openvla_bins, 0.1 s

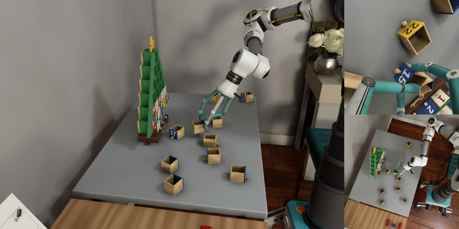R 139 38 1196, -46 82 34, -87 -34 -36, 44, tips 0 30 179, 25 12 201, -25 12 202. Camera 653, -5 -88 -47

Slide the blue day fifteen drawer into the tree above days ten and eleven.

118 114 115 129 132 134 43 128 128 128 128 128 128 128 128 128
